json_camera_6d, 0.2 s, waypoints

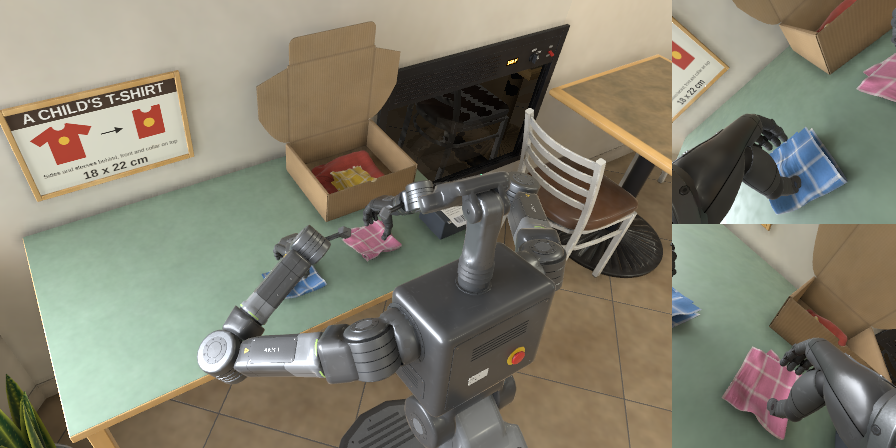R 116 14 1538, -12 72 69, -61 -60 52, 53, tips 15 13 125, 21 81 126, 4 81 125, -13 81 121, -28 84 109. L -99 108 1432, -3 68 73, 48 65 -59, 57, tips 15 -11 124, 21 -83 125, 4 -83 125, -13 -83 122, -27 -85 109. Base. Camera 1157, 4 -70 -71
{"right": {"position": [0.116, 0.014, 1.538], "rotation": [-0.786, 0.355, -0.507, -0.607, -0.600, 0.521], "gripper": 0.053, "thumb": [0.015, 0.013, 0.125], "index": [0.021, 0.081, 0.126], "middle": [0.004, 0.081, 0.125], "ring": [-0.013, 0.081, 0.121], "little": [-0.028, 0.084, 0.109]}, "left": {"position": [-0.099, 0.108, 1.432], "rotation": [0.879, -0.332, 0.342, 0.476, 0.650, -0.593], "gripper": 0.057, "thumb": [0.015, -0.011, 0.124], "index": [0.021, -0.083, 0.125], "middle": [0.004, -0.083, 0.125], "ring": [-0.013, -0.083, 0.122], "little": [-0.027, -0.085, 0.109]}, "base": [0.000, 0.000, 0.000]}

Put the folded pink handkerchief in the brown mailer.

{"right": {"position": [0.131, 0.008, 1.533], "rotation": [-0.729, 0.359, -0.583, -0.665, -0.573, 0.479], "gripper": 0.050, "thumb": [0.015, 0.015, 0.125], "index": [0.021, 0.079, 0.126], "middle": [0.004, 0.080, 0.125], "ring": [-0.013, 0.081, 0.121], "little": [-0.028, 0.083, 0.109]}, "left": {"position": [-0.074, 0.092, 1.433], "rotation": [0.885, -0.330, 0.329, 0.466, 0.655, -0.595], "gripper": 0.054, "thumb": [0.015, -0.012, 0.124], "index": [0.021, -0.081, 0.125], "middle": [0.004, -0.082, 0.125], "ring": [-0.013, -0.082, 0.122], "little": [-0.027, -0.084, 0.109]}, "base": [0.001, 0.000, 0.000]}
